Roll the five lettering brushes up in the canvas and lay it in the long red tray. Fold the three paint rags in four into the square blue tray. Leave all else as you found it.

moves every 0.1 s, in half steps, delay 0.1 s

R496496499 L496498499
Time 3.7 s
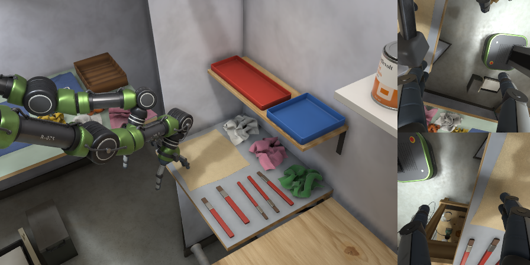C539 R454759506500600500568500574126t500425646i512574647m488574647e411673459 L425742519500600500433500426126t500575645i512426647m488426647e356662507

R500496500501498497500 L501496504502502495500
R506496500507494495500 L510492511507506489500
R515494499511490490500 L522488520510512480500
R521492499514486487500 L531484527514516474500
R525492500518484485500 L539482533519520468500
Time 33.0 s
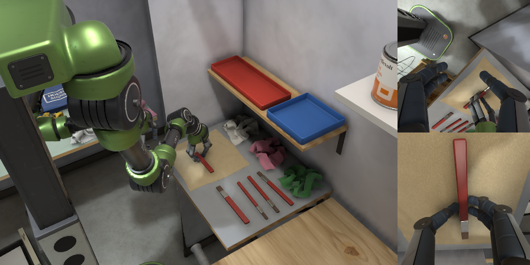C539 R480765538499600500416499446014t500483645i512515646m488514647e449694445 L431744536508600503543494590059t500539645i512462647m488462647e337684494

Rt500498500i500502500m500502500
Rt500497500i500504500m500503500
Rt500496500i500504500m500504500
Rt500495500i500506500m500508500
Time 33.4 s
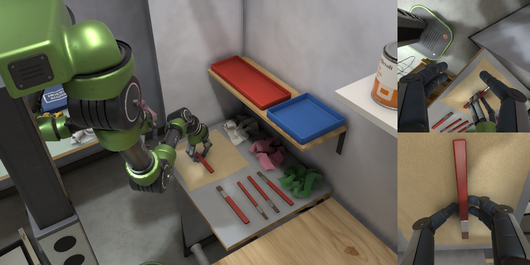C539 R480765538499600500416499446020t500480645i512518646m488517647e449694445 L431744536508600503543494590059t500539645i512462647m488462647e337684494

hold
Rt500497501
hold
hold
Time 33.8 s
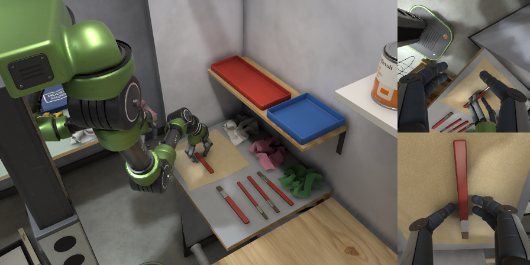C539 R480765538499600500416499446032t500475646i512523646m488524647e449694445 L431744536508600503543494590059t500539645i512462647m488462647e337684494

hold
R501478496t500498500i500503501m500503500
R503460490
R514450468t500498500i500503500m500502500
R525454445
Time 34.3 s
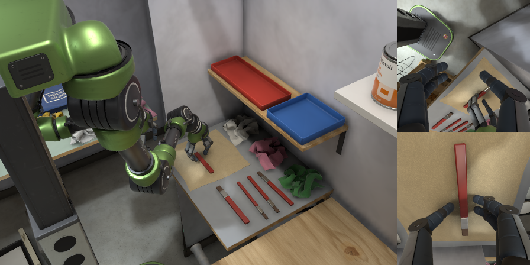C539 R481761537500600500416500446036t500473646i512526647m488526647e449695443 L431744536508600503543494590059t500539645i512462647m488462647e337684494

R536468422
R542482409
R544492402
R546498401
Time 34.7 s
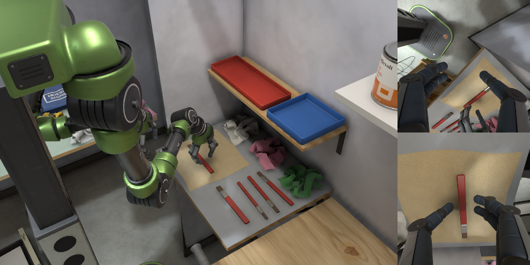C539 R487757524499600500416499446037t500473646i512527646m488526647e448698431 L431744536508600503543494590059t500539645i512462647m488462647e337684494

R546498401
R546500401499500498500
R546500401
R546500401
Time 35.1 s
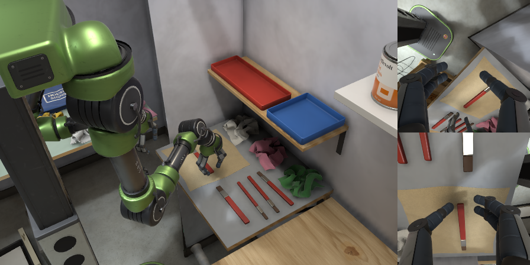C539 R495757508500600500416500446037t500473646i512527646m488526647e445699419 L431744536508600503543494590059t500539645i512462647m488462647e337684494

R544498402
R544498402
R545500404
R545500404
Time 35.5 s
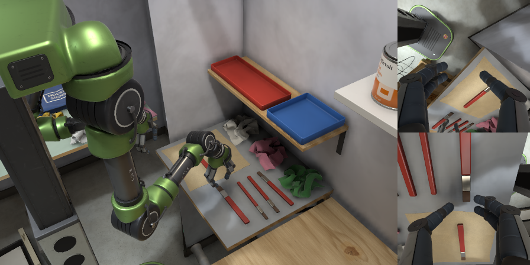C539 R502757492500600500416500446037t500473646i512527646m488526647e441699410 L431744536508600504543494590059t500539645i512462647m488462647e337684494

R544506408
R539512417
R529524439
R518530460
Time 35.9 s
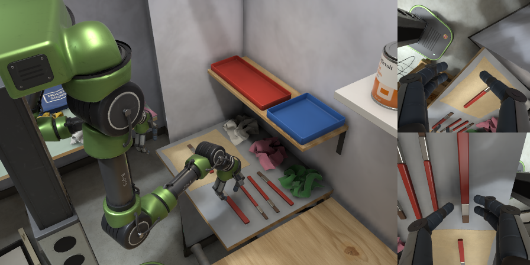C539 R509758479500600500416500446037t500473646i512527646m488526647e436699406 L431744536508600504543494590059t500539645i512462647m488462647e337684494

R508526480
hold
hold
hold
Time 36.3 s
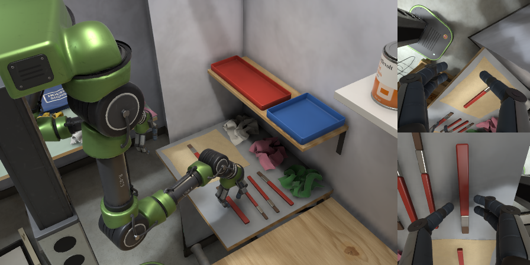C539 R510762476500600500416500446037t500473646i512527646m488526647e435699405 L431744536508600504543494590059t500539645i512462647m488462647e337684494

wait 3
R500500500
hold
hold
R500504500
R500510500
R500514500
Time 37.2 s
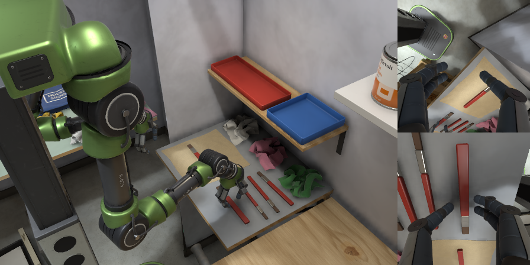C539 R510762477500600500416500446037t500473646i512527646m488526647e435699406 L431744536508600504543494590059t500539645i512462647m488462647e337684494

R500516500502502499500
R500514500
R500514500
hold
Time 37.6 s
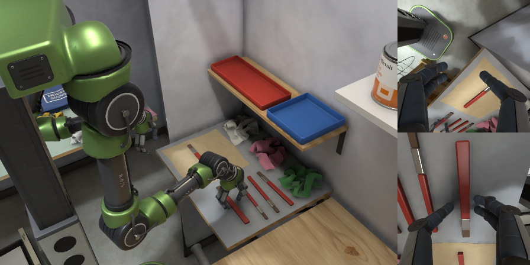C539 R510765477500600500415500447037t500473646i512527646m488526647e435699406 L431744536508600504543494590059t500539645i512462647m488462647e337684494

hold
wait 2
Rt500506500i500495500m500495500
hold
Rt500506500m500495500
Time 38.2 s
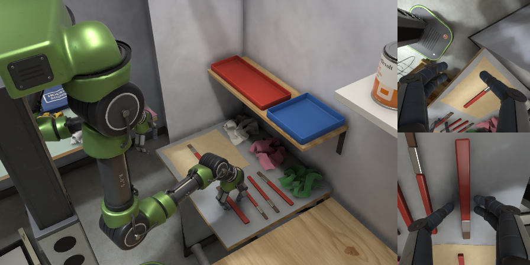C539 R510766477500600501415500447030t500477646i512523646m488523647e435699406 L431744536508600504543494590059t500539645i512462647m488462647e337684494

Rt500506500i500495500m500495500
Rt500506500m500495500
Rt500506500i500496500m500495500
Rt500506500i500495500m500495500
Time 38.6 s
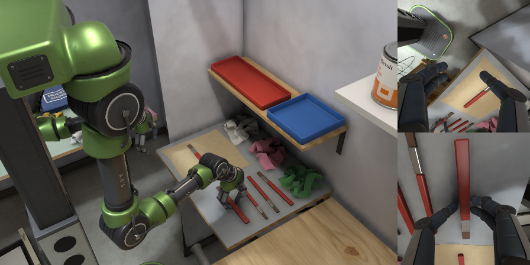C539 R510766477500600501415500447019t500483646i512520646m488519647e435699406 L431744536508600504543494590059t500539645i512462647m488462647e337684494

Rt500502499i500499500m500499499
Rt500505497i500497498m500496498
Rt500509495i500494497m500492497
Rt500511495i500492497m500491497
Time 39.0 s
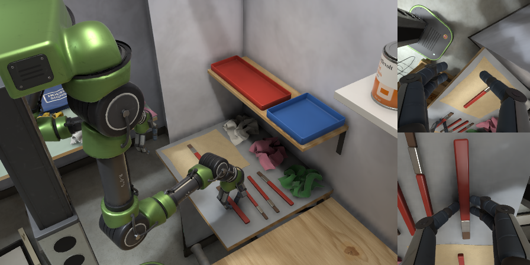C539 R510766477500600500415500447016t500485645i512519646m488518647e435699406 L431744536508600504543494590059t500539645i512462647m488462647e337684494

Rt500510496m500491497
Rt500509497i500492498
hold
hold
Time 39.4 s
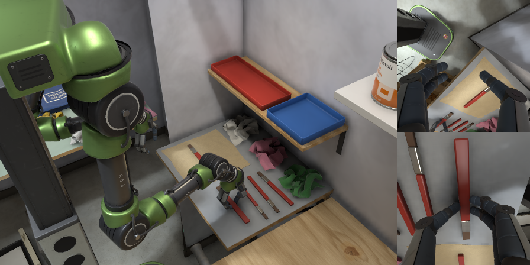C539 R510766477500600500415500447016t500485645i512519646m488518647e435699406 L431744536508600504543494590059t500539645i512462647m488462647e337684494

R496482501
R492464507
R483450523
R471450540501498497500
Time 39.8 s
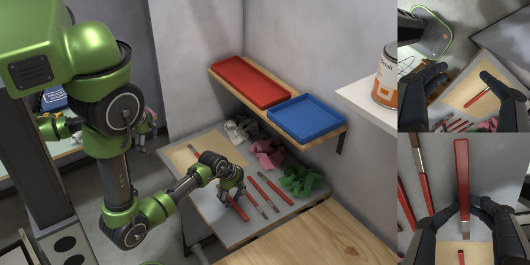C539 R509762478500600501415501447016t500485645i512518646m488518646e435699405 L431744536508600504543494590059t500539645i512462647m488462647e337684494

R461464558502498495500
R453480572504498492500
R449492577505500490500
R448496582507500489500
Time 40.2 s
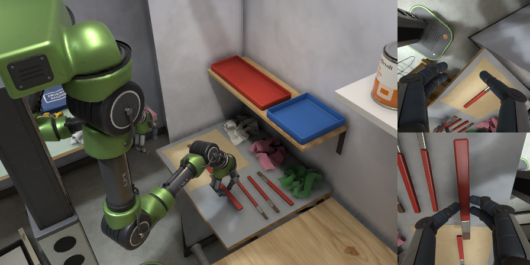C539 R502757488504600502416504446016t500485645i512518646m488518646e438699406 L431744536508600504543494590059t500539645i512462647m488462647e337684494

R448498582507500491500
R447500580507500491500
R447500580506500492500
R447500580506500492500
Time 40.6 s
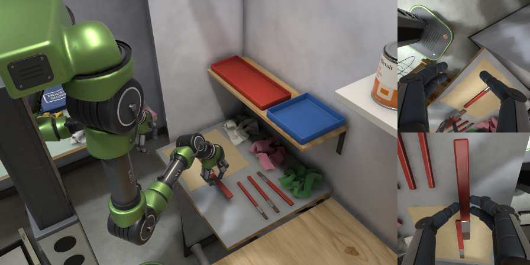C539 R494757501510599505416511446016t500485645i512518646m488518646e441699409 L431744536508600504543494590059t500539645i512462647m488462647e337684494

R447498580506500492500
R448498582507500491500
R448498582507498491500
R447500580507498489500
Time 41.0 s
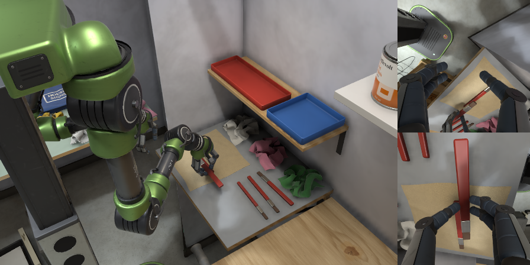C539 R486757515515599509417517447016t500485645i512518646m488518646e443700417 L431744536508600504543494590059t500539645i512462647m488462647e337684494

R447500580507500489500
R449500579506500492500
R454508573506500492500
R462518566
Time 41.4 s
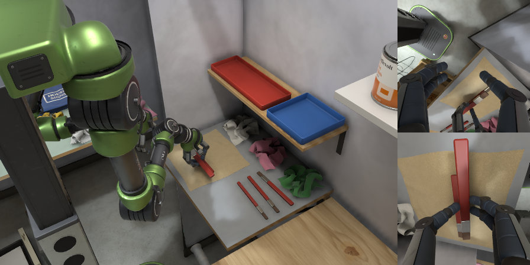C539 R478757528520597512418523447016t500485645i512518646m488518646e444699426 L431744536508600504543494590059t500539645i512462647m488462647e337684494

R472528548
R486532532
R495526515502500499500
R499514504
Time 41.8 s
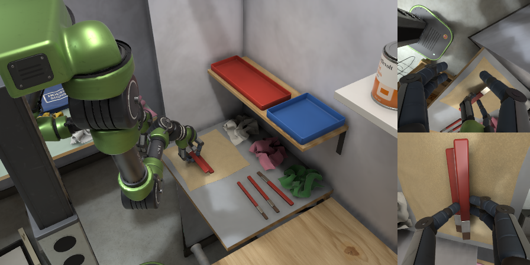C539 R475762535522597512419525447016t500485645i512518646m488518646e444697433 L431744536508600503543494590059t500539645i512462647m488462647e337684494

hold
hold
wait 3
Rt500508497i500491497m500490497
hold
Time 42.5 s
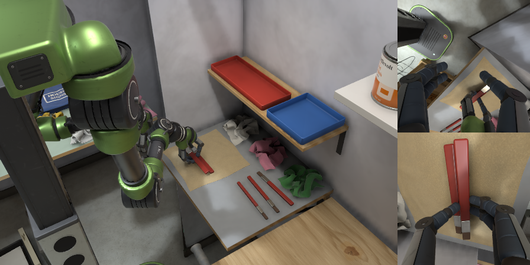C539 R475763535522597513419525447016t500485645i512518646m488517646e444697433 L431744536508600503543494590059t500539645i512462647m488462647e337684494

R501498496
hold
hold
hold
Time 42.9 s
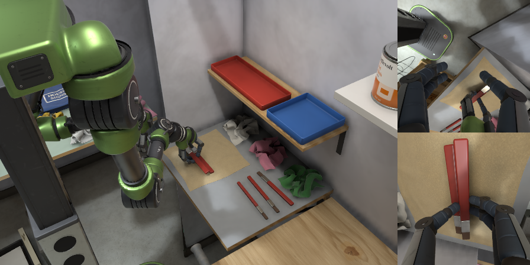C539 R475763535522597513419525447016t500485645i512518646m488517646e444697433 L431744536508600504543494590059t500539645i512462647m488462647e337684494

hold
R500500500
R500502500
R500504500
R502504499
R502504499
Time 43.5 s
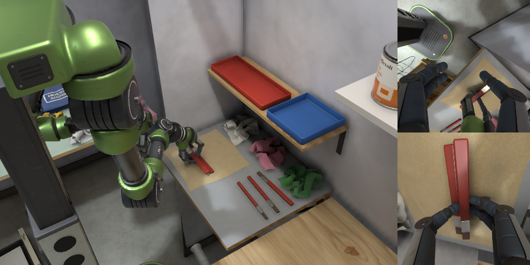C539 R475763535522597513419525447016t500485645i512518646m488517646e444697434 L431744536508600504543494590059t500539645i512462647m488462647e337684494

R502504499
R500504500
hold
hold
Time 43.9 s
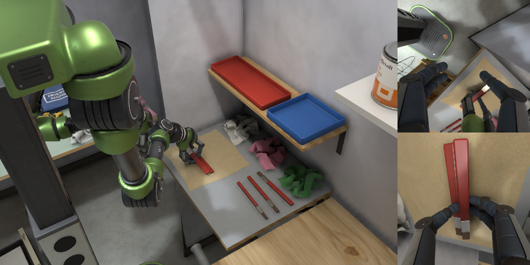C539 R475764535522597513419525447016t500485645i512518646m488517646e444697434 L431744536508600503543494590059t500539645i512462647m488462647e337684494

hold
Rt500507498i500494498m500493498
Rt500502499i500498499m500498499
Rt500499500i500501500m500501500
Rt500498500i500502500m500502500
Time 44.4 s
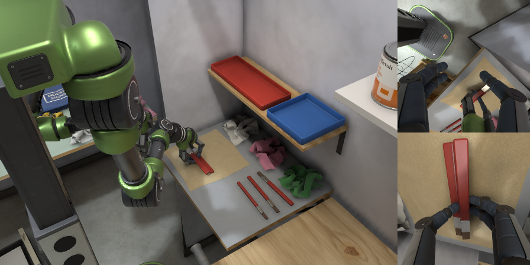C539 R475764535522597513419525447018t500483645i512519646m488518647e444697434 L431744536508600504543494590059t500539645i512462647m488462647e337684494

Rt500497500i500503500m500503500
Rt500497500i500503500m500503500
Rt500496500i500502500
Ri500500501
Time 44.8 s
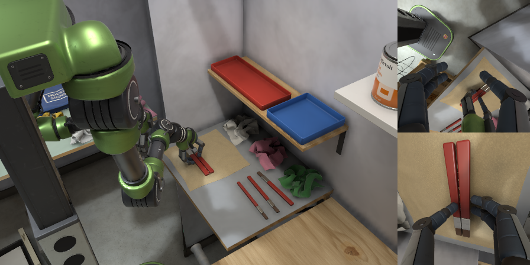C539 R475764535522597513419525447025t500480645i512522646m488521647e444697434 L431744536508600504543494590059t500539645i512462647m488462647e337684494

Rt500498500
hold
Rt500499500
Ri500500499
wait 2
Ri500501500
R501488496t500498500i500502500m500502500
R502470493499498503500
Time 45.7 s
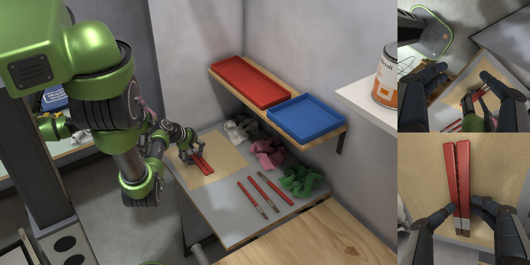C539 R475764535522597513419525447027t500477645i512522646m488521647e444697434 L431744536508600504543494590059t500539645i512462647m488462647e337684494

R512454481498500505500t500499500
R529450462495500510500
R549460445495502510500
R563476431495502510500
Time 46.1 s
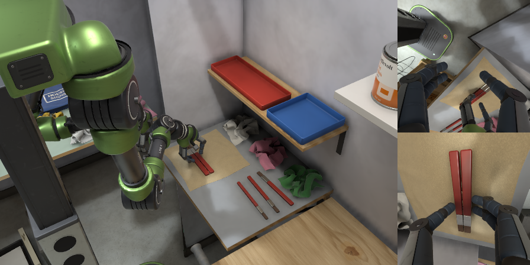C539 R479757531518598511418521447031t500476645i512523646m488523647e444698430 L431744536508600503543494590059t500539645i512462647m488462647e337684494

R572490426494502508500
R575498423494502508500
R575500425496502508500
R575500425496502506500
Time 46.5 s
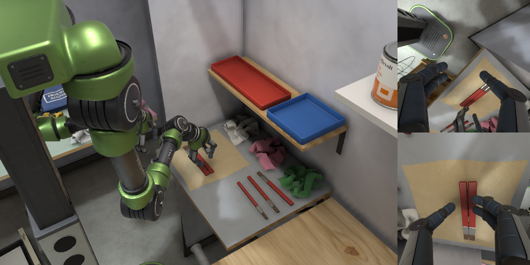C539 R489756520514599508416516447031t500476645i512523646m488523647e445699422 L431744536508600504543494590059t500539645i512462647m488462647e337684494

R575500425496502506500
R575500425496504506500
R575502425496504508500
R575502423496504508500
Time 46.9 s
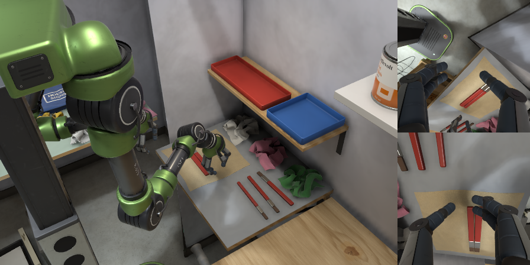C539 R501756509510599506415511448031t500476645i512523646m488523647e445699417 L431744536508600504543494590059t500539645i512462647m488462647e337684494

R575500425496502508500
R575500423496502506500
R575502425494502506500
R575502423494502506500
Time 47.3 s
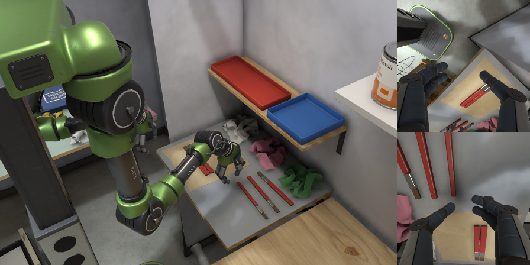C539 R513756497505600504414506449031t500476645i512523646m488523647e444700416 L431744536508600504543494590059t500539645i512462647m488462647e337684494

R574504427496502506500
R569510429496502506500
R556518442
R538528457
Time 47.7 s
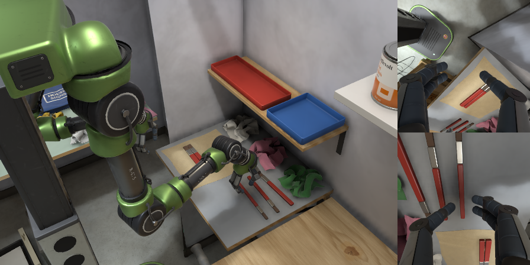C539 R525758485501600501413502450031t500476645i512523646m488523647e446699417 L431744536508600504543494590059t500539645i512462647m488462647e337684494

R520528474
R508520487500502500500
hold
hold
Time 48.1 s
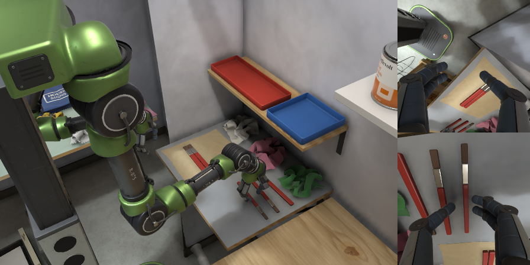C539 R529762481501600501413501451031t500476645i512523646m488523647e447699417 L432744536508600504543494590059t500539645i512462647m488462647e337684494

R498500501
hold
hold
R497504499
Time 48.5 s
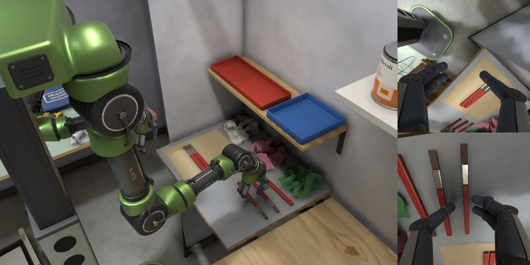C539 R529762481501600501413501451031t500476645i512523646m488523647e447699417 L431744536508600504543494590059t500539645i512462647m488462647e337684494

R497508499
R497514499498498501500
R497514499
R497516499
